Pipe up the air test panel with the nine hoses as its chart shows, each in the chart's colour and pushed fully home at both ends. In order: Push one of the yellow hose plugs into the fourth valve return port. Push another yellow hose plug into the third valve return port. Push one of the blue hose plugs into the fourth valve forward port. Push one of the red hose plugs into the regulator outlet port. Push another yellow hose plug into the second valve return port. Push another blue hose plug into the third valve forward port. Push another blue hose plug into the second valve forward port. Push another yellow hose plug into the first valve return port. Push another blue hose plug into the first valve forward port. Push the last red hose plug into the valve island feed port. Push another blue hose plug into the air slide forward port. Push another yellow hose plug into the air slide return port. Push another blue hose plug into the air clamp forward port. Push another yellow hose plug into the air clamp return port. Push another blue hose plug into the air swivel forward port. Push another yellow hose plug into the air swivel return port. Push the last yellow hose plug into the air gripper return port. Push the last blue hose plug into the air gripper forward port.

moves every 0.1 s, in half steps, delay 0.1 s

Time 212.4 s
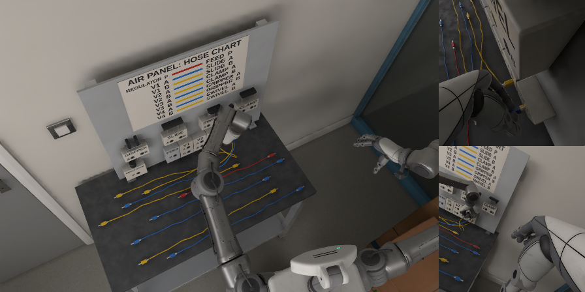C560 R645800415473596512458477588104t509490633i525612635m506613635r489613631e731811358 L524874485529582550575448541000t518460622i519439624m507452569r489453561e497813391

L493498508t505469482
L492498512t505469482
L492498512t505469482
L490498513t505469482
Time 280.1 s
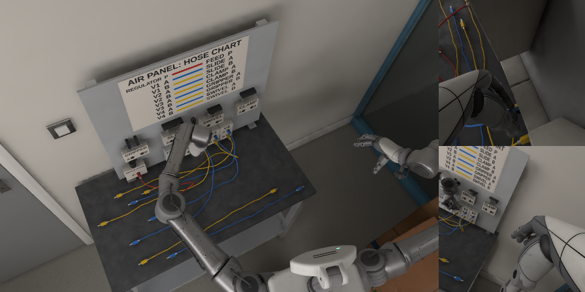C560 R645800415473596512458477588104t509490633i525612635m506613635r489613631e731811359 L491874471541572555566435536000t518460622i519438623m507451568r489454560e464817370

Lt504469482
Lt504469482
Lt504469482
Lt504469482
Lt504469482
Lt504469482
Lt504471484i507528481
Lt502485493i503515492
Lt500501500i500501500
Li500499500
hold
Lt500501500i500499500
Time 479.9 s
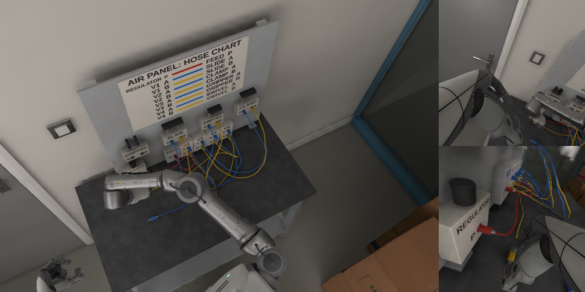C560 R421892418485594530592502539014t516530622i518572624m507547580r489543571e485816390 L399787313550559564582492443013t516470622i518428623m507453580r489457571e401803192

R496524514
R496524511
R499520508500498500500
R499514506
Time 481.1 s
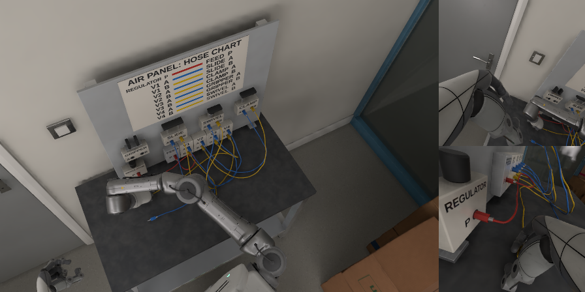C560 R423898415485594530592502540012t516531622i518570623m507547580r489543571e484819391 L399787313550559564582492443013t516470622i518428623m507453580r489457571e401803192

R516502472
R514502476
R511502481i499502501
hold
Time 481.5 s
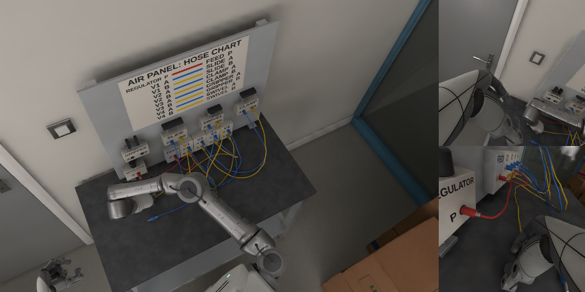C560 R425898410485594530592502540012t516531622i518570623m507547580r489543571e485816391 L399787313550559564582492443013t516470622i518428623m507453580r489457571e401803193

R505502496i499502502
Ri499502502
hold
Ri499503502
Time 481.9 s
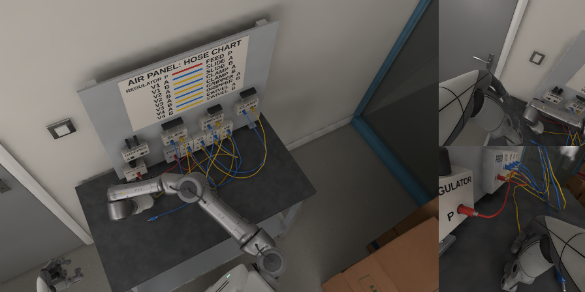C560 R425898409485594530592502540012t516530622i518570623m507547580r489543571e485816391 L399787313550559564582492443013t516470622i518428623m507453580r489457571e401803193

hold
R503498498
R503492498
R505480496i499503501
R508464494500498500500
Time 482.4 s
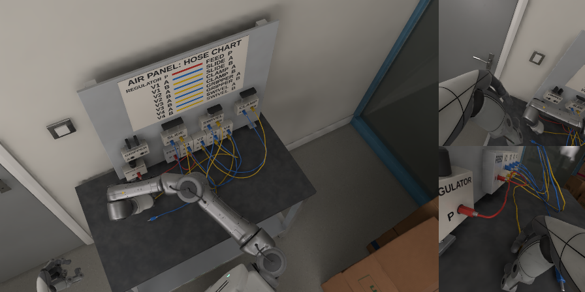C560 R425898409486594530592502540013t516530622i517572625m507547580r489543571e485816391 L399787313550559564582492443013t516470622i518428623m507453580r489457571e401803193

R511458491500492500500i500499499
R513458490500486500500i500498499
R512470493500478500500i500498499
R512480496500470500500
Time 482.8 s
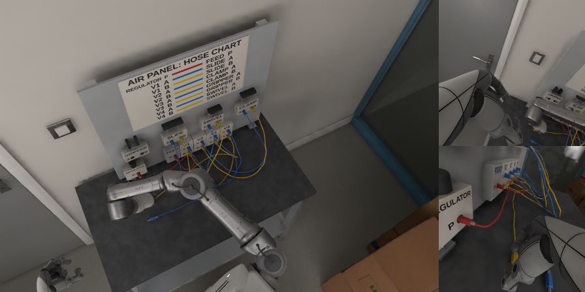C560 R427890407484594529589501545014t516530622i517573625m507547580r489543571e488809391 L399787313550559564582492443013t516470622i518428623m507453580r489457571e401803193

R514492499500466500500i500499499
R514496499498464501500
R514498499500464500500
R513496500500464500500
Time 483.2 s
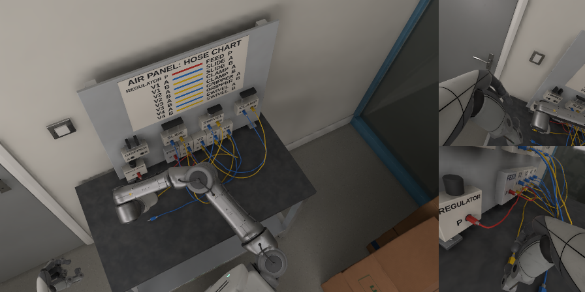C560 R429888407477594524575502566013t516530622i518572624m507547580r489543571e495802395 L399787313550559564582492443013t516470622i518428623m507453580r489457571e401803193

R513496500500464500500
R513498500500464500500
R514498502500464500500
R514498502500464500500
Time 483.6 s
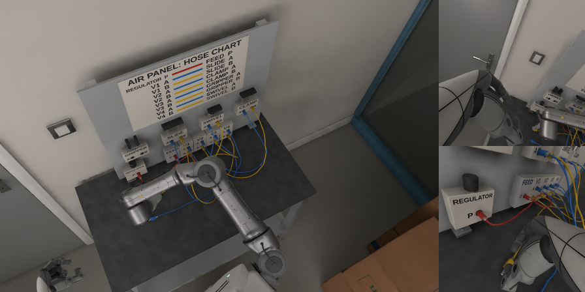C560 R431887406471594517554502584013t516530622i518572624m507547580r489543571e502798399 L399787313550559564582492443013t516470622i518428623m507453580r489457571e401803193

R513498500500462500500
R511498501500462500500
R511500504498464501500
R509502505498464501500e538492518
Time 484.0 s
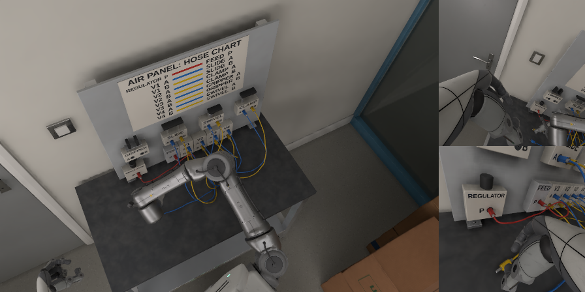C560 R433887406468594508528501596013t516530622i518572624m507547580r489543571e510795403 L399787313550559564582492443013t516470622i518428623m507453580r489457571e401803193

R509504508500464500500
R507504509500464500500
R509504511500462500500
R507506512498462501500
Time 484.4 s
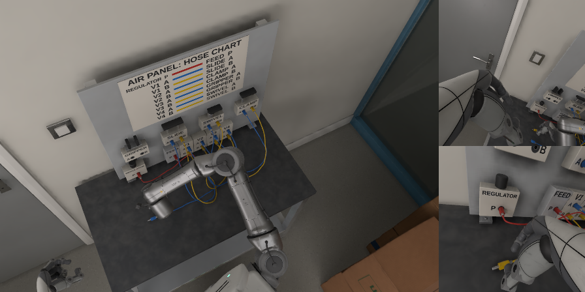C560 R434889407467594499501502600013t516530622i518572624m507547580r489543571e518794407 L399787313550559564582492443013t516470622i518428623m507453580r489457571e401803192

R507506512498464501500
R507506512498464501500
R506506511501466502500
R506504511501470502500
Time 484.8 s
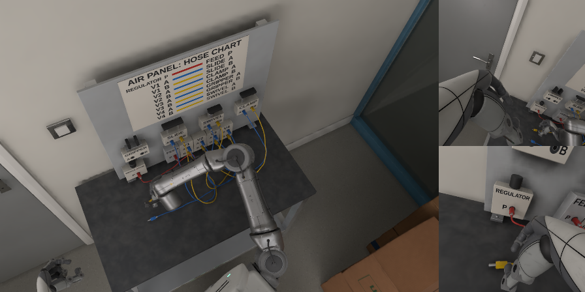C560 R435890410469594489473502596013t516530622i518572624m507547580r489543571e528795412 L399787313550559564582492443013t516470622i518428623m507453580r489457571e401803192

R503502508498478501500
R504500505498486501500
R504500502498492501500
hold
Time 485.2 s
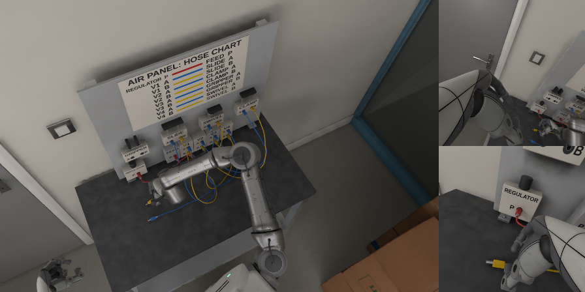C560 R436891411471594484456502590013t516530622i518572624m507547580r489543571e533797414 L399787313550559564582492443013t516470622i518428623m507453580r489457571e401803192

hold
hold
hold
R502500499500502500500
R503500498500504500500
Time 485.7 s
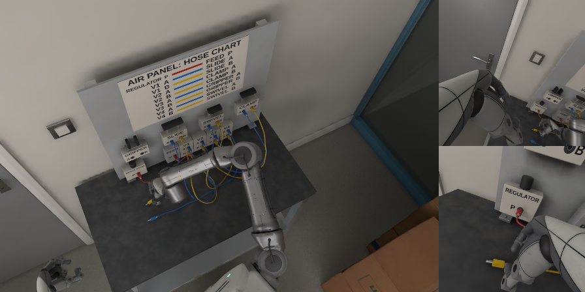C560 R436891411471594483455502589013t516530622i518572624m507547580r489543571e534797414 L399787313550559564582492443013t516470622i518428623m507453580r489457571e401803192

R503498495500506500500
R505498493500506500500
R505498493500506500500
R503498495
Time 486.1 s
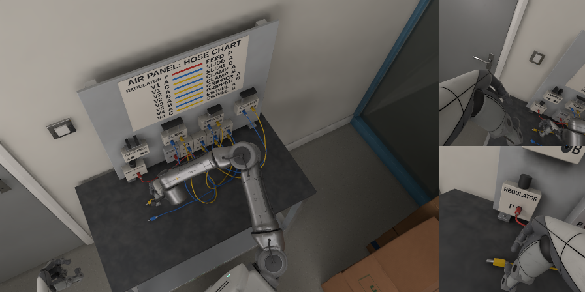C560 R436891410470594484459502591013t516530622i518572624m507547580r489543571e533797414 L399787313550559564582492443013t516470622i518428623m507453580r489457571e401803192

R503498498500502500500
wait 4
R502498499
hold
hold
hold
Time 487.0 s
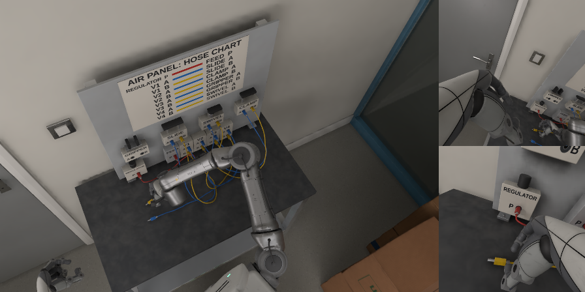C560 R436891410470594485460502592013t516530622i518572624m507547580r489543571e532797414 L399787313550559564582492443013t516470622i518428623m507453580r489457571e401803192

R499504498e488500497
R495510497
R491518495
R489524493501502502500
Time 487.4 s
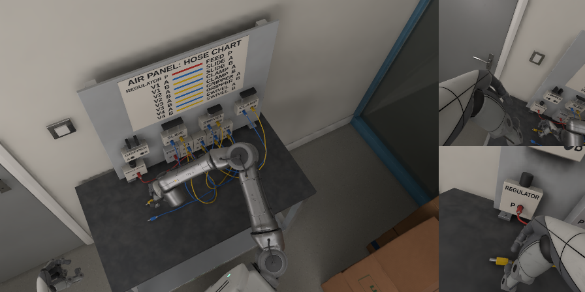C560 R435893409470594485460502592013t516530622i518572624m507547580r489543571e531797413 L399787313550559564582492443013t516470622i518428623m507453580r489457571e401802192

R492524493
R493520495
R498514497
R499510498500500500500
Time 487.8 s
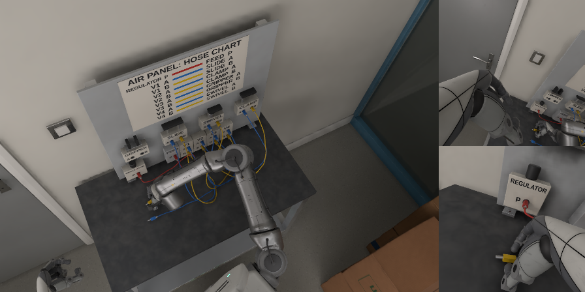C560 R433898408470594485461502592013t516530622i518572623m507547580r489543571e526801413 L399787313550559564582492443013t516470622i518428623m507453580r489457571e401802192

hold
Ri500501501
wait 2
Rt500501500i500500501
Rt501505500i500496501
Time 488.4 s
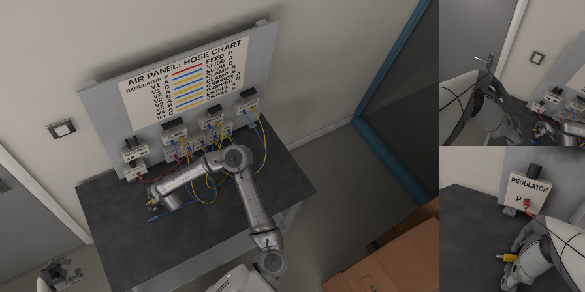C560 R432898408470594485461502592013t516530622i518571623m507547580r489543571e526801413 L399787313550559564582492443013t516470622i518428623m507453580r489457571e401802192

hold
Rt501505500i500496500
Rt501504500i501496500
Rt501504500
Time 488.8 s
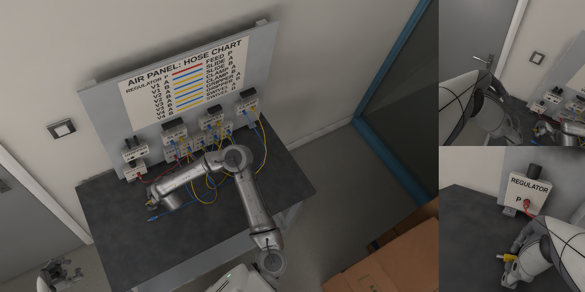C560 R432898408470594486461501592006t517535622i518568623m507547580r489543571e526801413 L399787313550559564582492443013t516470622i518428623m507453580r489457571e401802192

Rt501504501i500496501
Rt501504501i500496501
Rt500505498i500495498m500500499
Rt502517492i503484491m500500497r500501497
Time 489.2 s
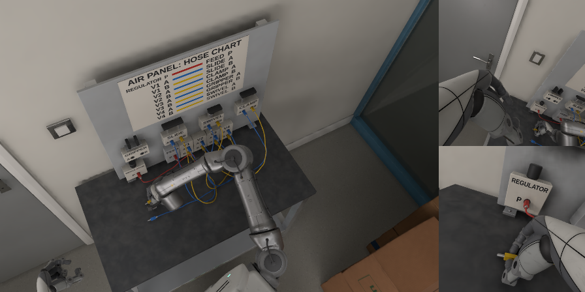C560 R432898408470594486461501592002t518538623i519566624m507547580r489543571e526801413 L399787313550559564582492443013t516470622i518428623m507453580r489457571e401802192

Rt503528485i505474483m500500496r500500497
Rt503528486i505474484r500500497
Rt503526488i505476486m500500497r500500497
Rt502523490i504478488m500500497r500500497
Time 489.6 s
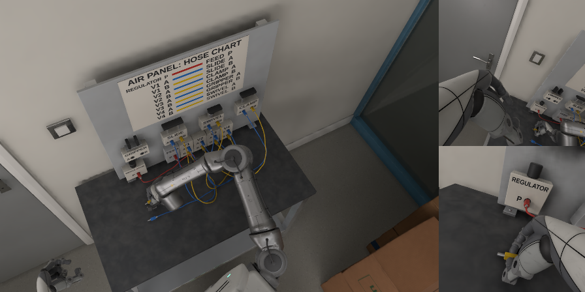C560 R432899408470594485461502592000t518540621i520563622m507547576r489543568e526801413 L399787313550559564582492443013t516470622i518428623m507453580r489457571e401802192

R503500500t502523490m500500497r500500497
Rt502520491i504481490m500500497r500501497
Rt501517493i503485492m500500497
Rt501513495i503488494r500502499
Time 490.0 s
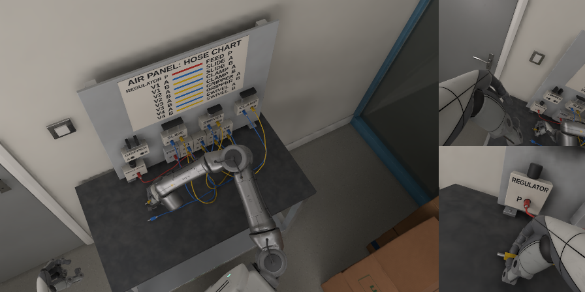C560 R432898408470594485461502592000t518540621i519563622m507547572r489544563e526801413 L399787313550559564582492443013t516470622i518428623m507453580r489457571e401802192

Rt500510496i501491496m500500501r500501501
Rt500506498i500495498r500500502
Rt499502499i499498499m500500503r500499502
R504500499t499503499m500500503r500499503
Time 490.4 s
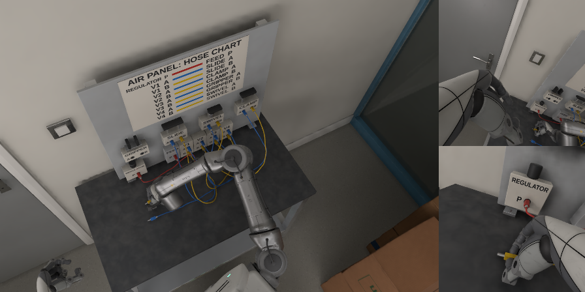C560 R432898408470594485461502592001t518539621i519564622m507547573r489545565e526801413 L399787313550559564582492443013t516470622i518428623m507453580r489457571e401802192

R504498499t500503499m500500503
R504492499t500503499
R508480497t500503499
R513468494t499503499
R522454485t499503499i500496499m500500499r500500499
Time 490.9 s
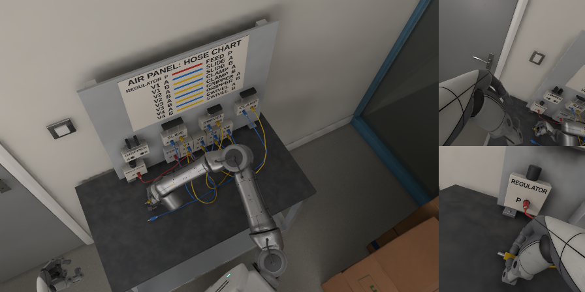C560 R433897408470594485461502592000t518540621i519564622m507547575r489544567e527800413 L399787313550559564582492443013t516470622i518428623m507453580r489457571e401802192

R533444474t500504499i501496499m500501497r500501498
R546442458t499505499i501495498m500500497r500500497e536454487
R556444445t499507498i501494497m500500497r500501497e539452484
R564452436t500508497i501493497m500500498e537458486
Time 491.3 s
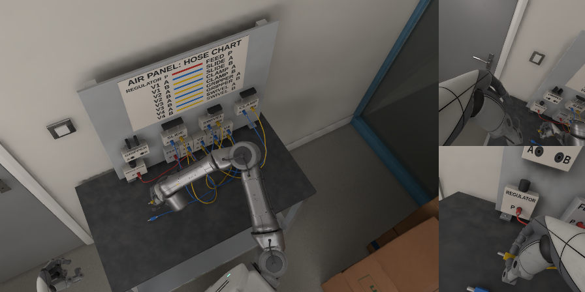C560 R439886402469594486461501592000t518540622i519563623m507547573r489545565e534792411 L399787313550559564582492443013t516470622i518428623m507453580r489457571e401803192

R570460431497502500500t500508497i502492497e536462487
R570466431494506499500t500509497i502491497
R572470433492510499500t500510497i502490496
R573472437487516503500t500511496i501489495
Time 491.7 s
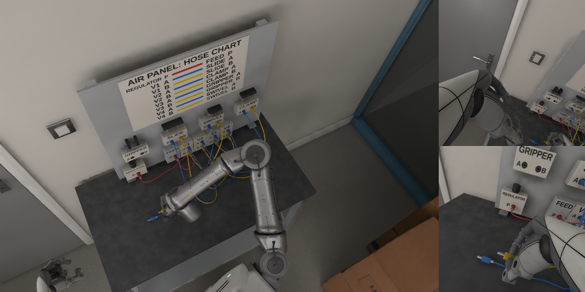C560 R453876388468594485463502593000t518540622i520563623m507547571r489546563e542783409 L399787313550559564582492443013t516470622i518428623m507453580r489457571e401803192

R572472445483522504500t500513495i501488494e538480490
R558472461480526503500t501513495i502487494e538482490
R544470475478528505500t501514494i503486493m500501499r500500499
R535464490477528506500t501515494
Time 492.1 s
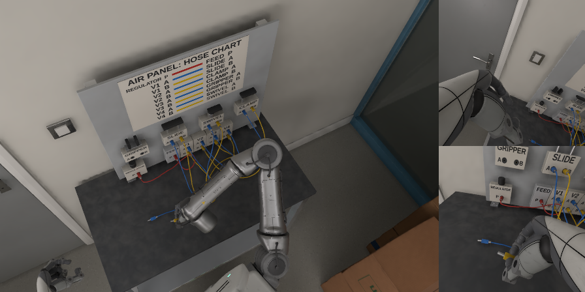C560 R467870376462590480478512597000t518541622i519563623m507547571r489546563e551778406 L399787313550559564582492443013t516470622i518428623m507453580r489457571e401803193

R534458504479528506500t501516493i502485492
R542450510479528506500t501516493m500500499r500501499
R548444513477528506500t501517492i502484491
R553438509477528506500t501517492m500500499r500501499
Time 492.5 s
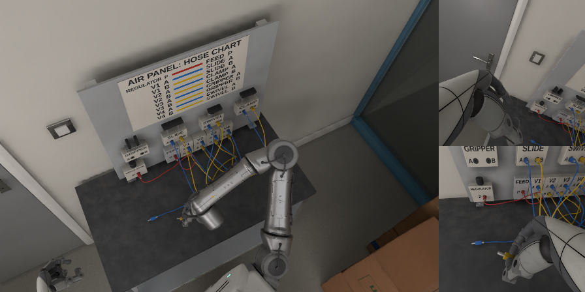C560 R475861376453585475498527596000t518541622i519563623m507548570r489546562e565778406 L399787313550559564582492443013t516470622i518428623m507453580r489457571e401803193

R545438508478530507500t501517492m500500499e584506484
R512444524479530506500t501517492e545502489
R472452542478528505500t501517492r500500499e507502499
R448460554477528506500t501517492
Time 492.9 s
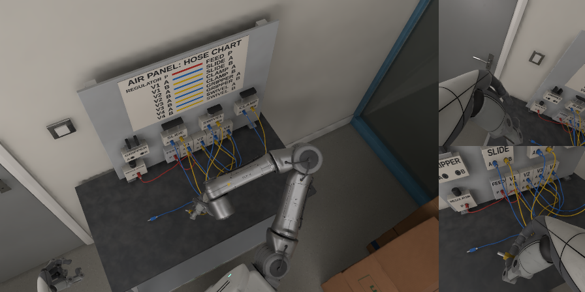C560 R482848379443578474516542589000t518541622i519563623m507548568r489547561e582780403 L399787313550559564582492443013t516470622i518428623m507453580r489457571e401803192

R442466556478528507500t500517492
R443474553481530508500t500517492
R442482552481530508500t500517492
R438488554479530509500t500517492e450500511
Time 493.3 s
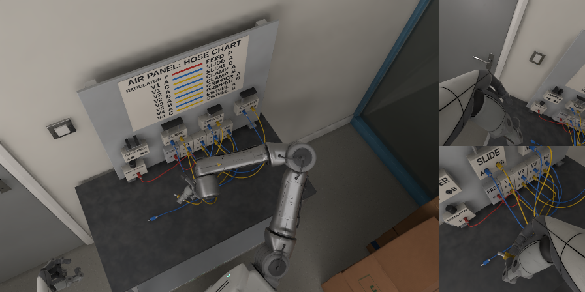C560 R469841391434571475532557575000t518541622i519563623m507548568r489547560e576780405 L399787313550559564582492443013t516470622i518428623m507453580r489457571e401803193

R435494557479528509500t500517492
R437502556482528509500t500517492
R438508554482530509500t500517492
R440512556481530508500t500517492
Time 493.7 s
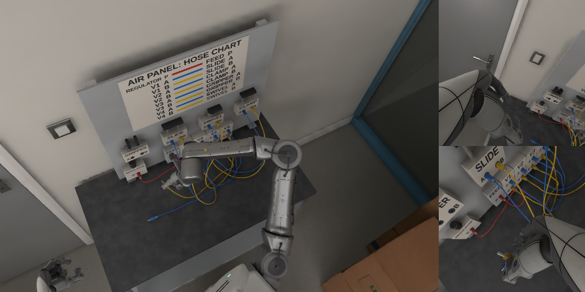C560 R454839403425563479544570557000t518541622i519563623m507548568r489547560e565781408 L399787313550559564582492443013t516470622i518428623m507453580r489457571e401803192

R445516559481528508500t500517492e447520514
R450518563482528509500t500517492e453522512
R454516565483524508500t500517492
R463516560487518506500t500517492
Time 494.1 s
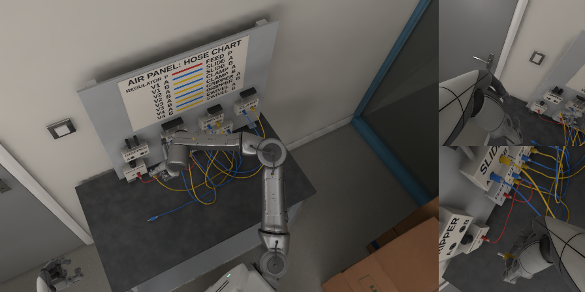C560 R441842417419557487550579535000t518541622i519563623m507548568r489547560e554785411 L399787313550559564582492443013t516470622i518428623m507453580r489457571e401803192

R471512554492514503500t500517492
R480506539497508502500t500517492
R490502526500504503500t500517492
R495500517t500515494i503486493
